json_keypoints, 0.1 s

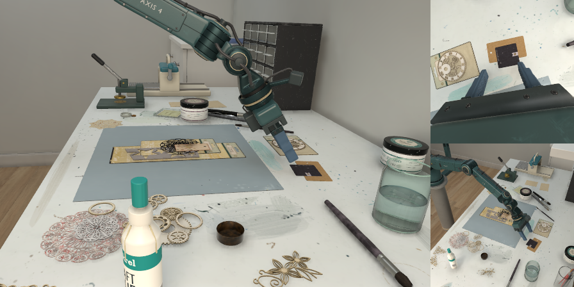R 750 -106 44, 54 -8 -84, -15 -99 0, 65. Camera 459 -712 296, 20 91 -35, 98 -20 4
{"arm": {"points": [685.1, -96.6, 144.1, 756.3, -64.0, 43.6, 743.9, -148.5, 43.7]}}

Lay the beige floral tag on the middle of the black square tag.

{"arm": {"points": [656.6, -77.3, 151.6, 728.1, -48.9, 52.6, 719.4, -121.8, 52.5]}}
